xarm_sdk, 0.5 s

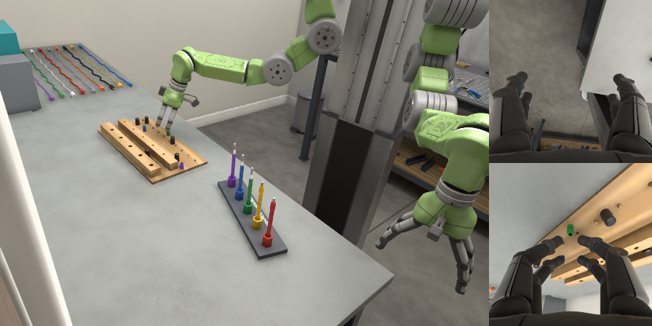R 321 -562 60, 23 -25 -94, 74 67 0, 22, tips 19 -19 147, 18 19 147, -18 19 147, -18 -19 146. L 452 376 178, 0 0 -100, 0 -100 0, 126, tips 18 74 147, 18 -74 147, -18 -74 147, -18 74 147. Base. Camera 1054 394 670, -67 -51 -54, -65 76 8
right.set_servo_cartesian([321.0, -561.5, 59.8, -180.0, 19.7, 132.1])
right.set_gripper_position(146)
right.move_thumb(18.6, -18.7, 146.8)
right.move_index(18.4, 18.9, 146.7)
right.move_middle(-18.4, 18.8, 146.6)
right.move_ring(-18.4, -18.9, 146.4)
left.set_servo_cartesian([451.6, 375.6, 178.1, -179.9, 0.1, 0.0])
left.set_gripper_position(850)
left.move_thumb(18.4, 74.0, 146.6)
left.move_index(18.4, -74.1, 146.5)
left.move_middle(-18.4, -74.1, 146.5)
left.move_ring(-18.4, 74.1, 146.5)
base.move(0.0, 0.0, 0.0)

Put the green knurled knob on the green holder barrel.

right.set_servo_cartesian([321.1, -560.3, 54.6, -180.0, 19.7, 132.1])
right.set_gripper_position(147)
right.move_thumb(18.5, -18.8, 146.8)
right.move_index(18.4, 19.0, 146.6)
right.move_middle(-18.4, 18.5, 146.5)
right.move_ring(-18.4, -19.1, 147.1)
left.set_servo_cartesian([451.7, 375.5, 178.1, -180.0, 0.1, 0.0])
base.move(-0.2, -0.1, 0.0)
